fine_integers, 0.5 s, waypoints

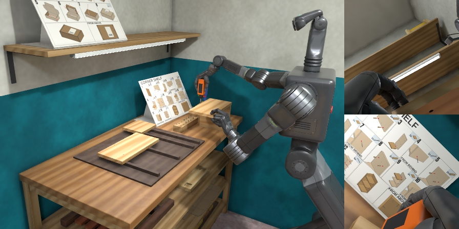R 658 -483 196, 0 0 -100, 100 3 0, 36, tips 16 22 124, 21 73 125, 4 73 125, -13 70 122, -28 69 109. L 455 -172 140, 97 -22 2, 2 0 -100, 21, tips 14 -28 122, 23 -63 124, 5 -65 124, -10 -42 58, -22 -41 54. Base. Camera -50 1296 689, 43 -84 -34, -88 -47 3
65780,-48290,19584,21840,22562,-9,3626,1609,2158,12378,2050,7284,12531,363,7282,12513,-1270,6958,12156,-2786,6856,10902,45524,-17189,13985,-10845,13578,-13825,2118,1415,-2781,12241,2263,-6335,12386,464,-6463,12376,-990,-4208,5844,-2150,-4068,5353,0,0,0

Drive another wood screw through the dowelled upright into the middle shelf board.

65393,-42222,28348,21554,22896,-30,2163,1613,4569,11678,2016,5432,12044,405,6287,12222,-1231,6612,12077,-2777,6841,10900,45512,-17166,13969,-10826,13582,-13816,2023,1429,-2820,12241,2227,-6153,12303,465,-6497,12351,-996,-4211,5846,-2109,-4071,5375,-14,-11,1
